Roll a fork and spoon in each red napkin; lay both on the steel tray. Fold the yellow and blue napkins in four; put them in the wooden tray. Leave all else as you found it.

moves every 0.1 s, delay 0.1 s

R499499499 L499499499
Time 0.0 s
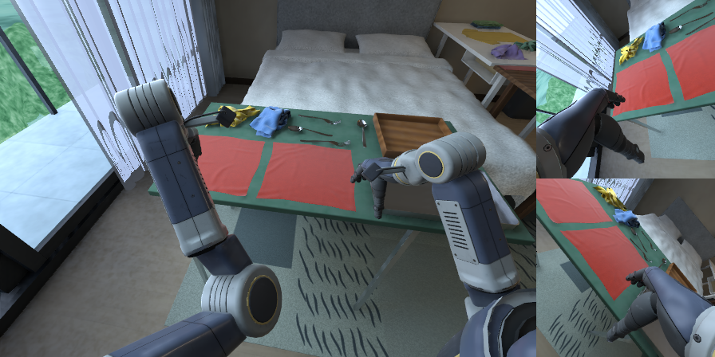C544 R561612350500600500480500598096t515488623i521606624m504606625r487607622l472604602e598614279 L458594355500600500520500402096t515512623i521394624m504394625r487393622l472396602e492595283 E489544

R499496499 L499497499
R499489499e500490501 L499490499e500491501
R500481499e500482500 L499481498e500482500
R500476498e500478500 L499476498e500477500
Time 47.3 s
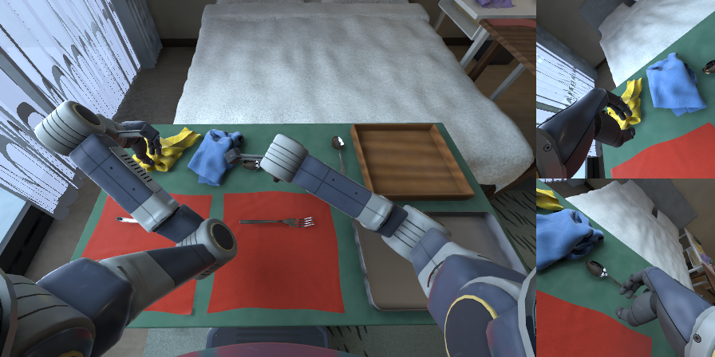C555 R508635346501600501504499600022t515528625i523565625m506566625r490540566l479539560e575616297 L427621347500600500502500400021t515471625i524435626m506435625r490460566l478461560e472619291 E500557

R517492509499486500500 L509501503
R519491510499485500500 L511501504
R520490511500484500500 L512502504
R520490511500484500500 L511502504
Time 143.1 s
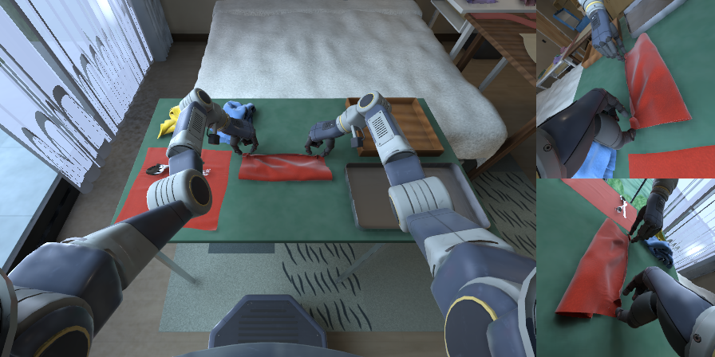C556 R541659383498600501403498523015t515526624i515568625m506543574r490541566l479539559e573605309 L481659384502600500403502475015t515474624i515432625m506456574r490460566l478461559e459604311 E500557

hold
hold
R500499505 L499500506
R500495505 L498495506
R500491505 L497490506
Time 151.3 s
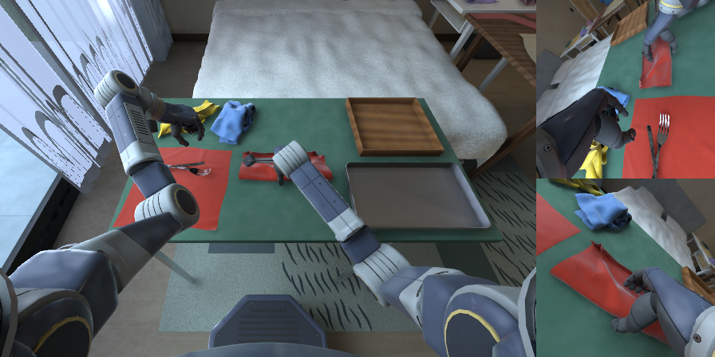C556 R510660364500600501498499600068t515505625i521588626m504589625r487589621l472591608e559628282 L443636375500600500416500446015t515474624i515432625m506456574r490460566l478461559e452611306 E500557

hold
R499505502 L500502504
hold
hold
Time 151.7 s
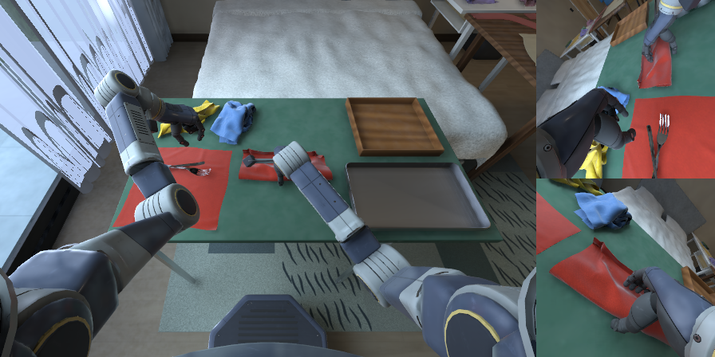C555 R510661364500600501498499600069t514505625i521588626m504589625r487589621l472591608e559628283 L443636375500600500416500446015t515474624i515432625m506456574r490460566l478461559e452611306 E500557

hold
hold
Rt501504500i500496500m500495500r500494500l500491501
R500505502
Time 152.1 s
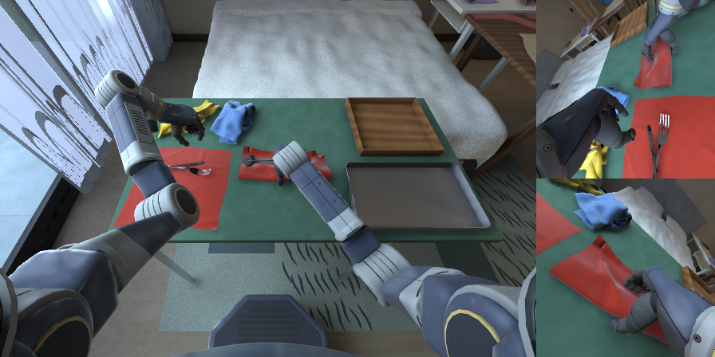C555 R510661365500600501498499600069t514505625i521588626m504588625r487589621l472591608e559628283 L443636375500600500416500446015t515474624i515432625m506456574r490460566l478461559e452611306 E500557

Ri500496500m500495500r500494500
Rt500504500i500496500m500495500r500495500l500494500
Rt500504500i500496500m500495500r500495500l500494500
Rt500505500i500496500m500495500r500495500l500495500
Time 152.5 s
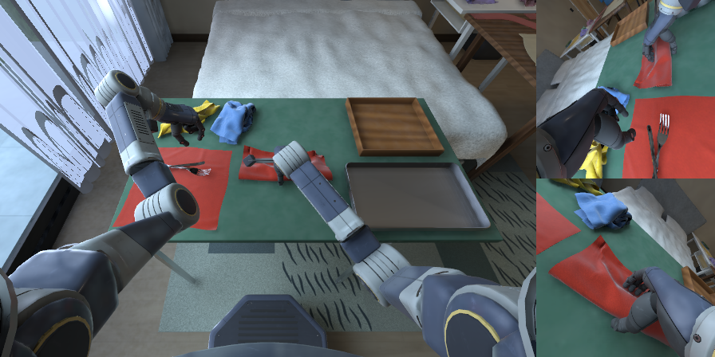C555 R510661365500600501498499600061t515507624i521583626m504582625r487581621l472580609e559628283 L443636375500600500416500446015t515474624i515432625m506456574r490460566l478461559e452611306 E500557

Rt500505500i500495500m500495500r500495500l501494500
Rt500505500i500495500m500495500r500495500l501494500
Rt500505500i500495500m500495500r500495500l500495500
Rt500506500i500495500m500495500r500496500l500495500
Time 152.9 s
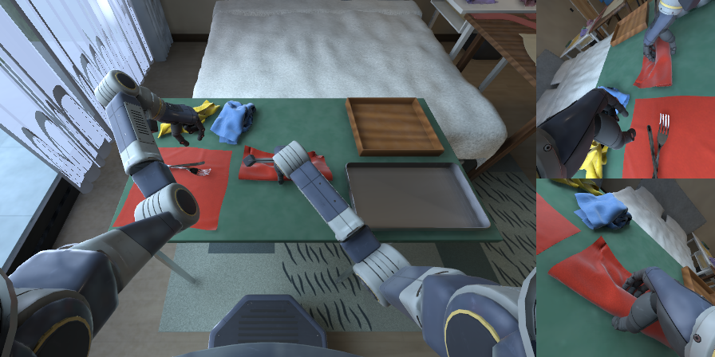C555 R510661365500600501498499600052t515510624i521578626m504576625r487574621l473572609e559628283 L443636375500600500416500446015t515474624i515432625m506456574r490460566l478461559e452611306 E500557

Ri500494500m500495500r500496500l500495500
Rt500506500i500494500m500495500r500496500l500495500
Rt500506500i500494500m500495500r500496500l500495500
Rt500506500i500494500m500495500r500496500l500495500
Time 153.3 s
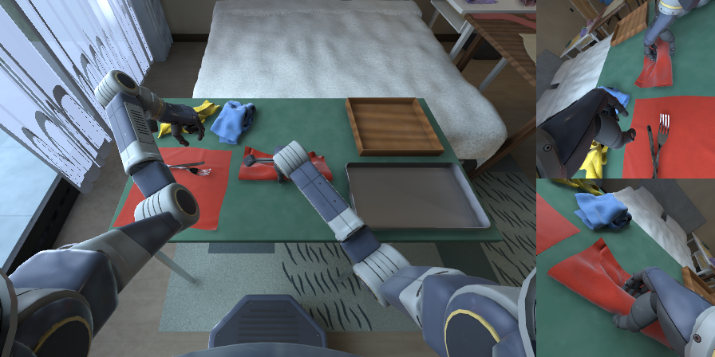C555 R510661365500600501498499600042t514514624i521572626m504570625r487569621l472566609e559628283 L443636375500600500416500446015t515474624i515432625m506456574r490460566l478461559e452611306 E500557

Rt501507500i500494500m500495500r500496500l500495500
Rt501507500i500494500m500495500r500496500l500495500
Rt500507500i500494500m500495500r500496500l500495500
R500505502t500507500i500494500m500495500r500496500l500495500
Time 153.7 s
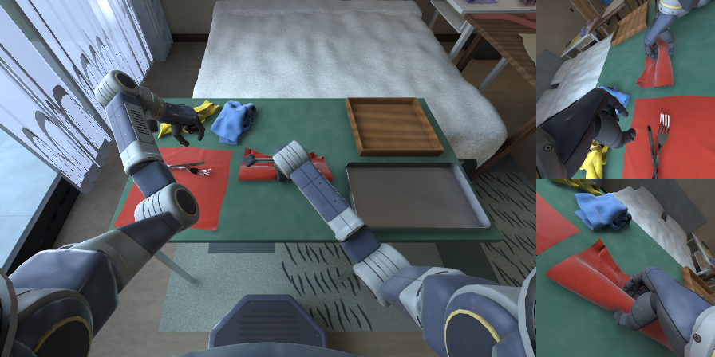C555 R510661365500600501498499600030t515519625i521565626m504563625r487564621l472560609e559628283 L443636375500600500416500446015t515474624i515432625m506456574r490460566l478461559e452611307 E500557

Rt500508500i500494500m500495500r500496500l500495500
Rt500508500i500493500m500495500r500496500l500495500
R499505501t500508500i500493500m500495500r500496500l501495500
Rt500509499i500493499m500495500r500496500l501495500
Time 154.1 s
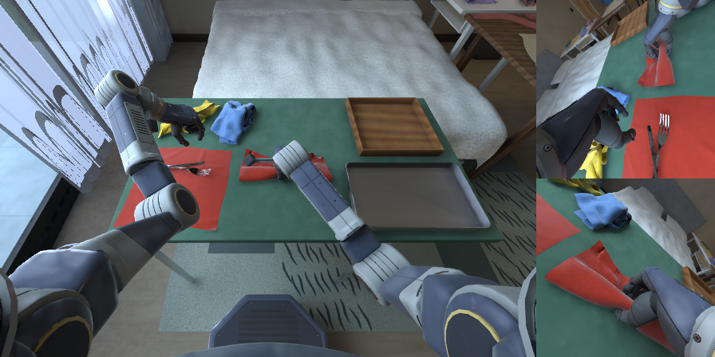C555 R510661365500600501498499600017t515525625i521558626m504557625r487559621l472553609e559628283 L443636375500600500416500446015t515474624i515432625m506456574r490460566l478461559e452611306 E500557

R500505501t500510499i500492499m500495500r500496500
Rt501506499i500496499m500494500r500496500
Ri500498499m500494499r500496500
Rm500494500r500496500
